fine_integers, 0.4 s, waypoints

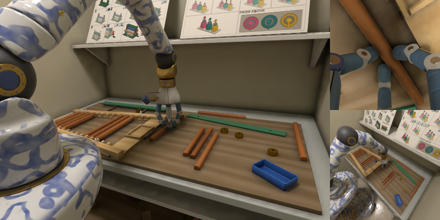R 549 -69 829, 0 0 -100, 90 43 0, 21, tips 0 -18 146, 18 10 146, -15 8 146. Base. Camera -128 -398 1147, 84 43 -32, 44 -90 -5
54948,-6903,82851,16689,26575,-14,2082,0,-1845,14590,1766,974,14645,-1482,751,14634,0,0,0

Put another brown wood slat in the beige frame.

53485,-4095,89959,16562,26624,-13,1730,0,-1792,14565,1429,721,14519,-1297,821,14602,-8,-12,0
